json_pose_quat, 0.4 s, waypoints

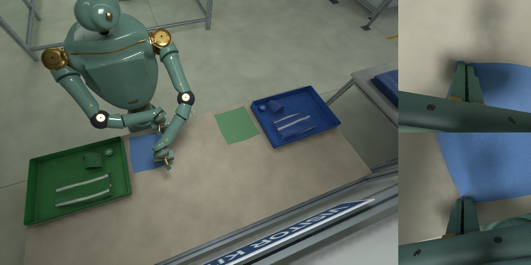R 294 116 16, 0 -3 -100, -8 -100 3, 2. L 504 84 15, 0 0 -100, -11 -99 0, 2. Base. Camera 887 121 1094, -42 19 -89, 33 94 4
{"right": {"position": [0.294, 0.116, 0.016], "rotation": [0.013, 0.999, -0.041, -0.001], "gripper": 0.002}, "left": {"position": [0.504, 0.084, 0.015], "rotation": [0.001, -0.998, 0.057, 0.001], "gripper": 0.002}, "base": [0.000, 0.000, 0.000]}

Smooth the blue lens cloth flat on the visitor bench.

{"right": {"position": [0.299, 0.130, 0.031], "rotation": [0.016, 0.999, -0.041, -0.002], "gripper": 0.003}, "left": {"position": [0.511, 0.102, 0.030], "rotation": [-0.001, -0.998, 0.059, 0.004], "gripper": 0.003}, "base": [0.000, 0.001, 0.000]}
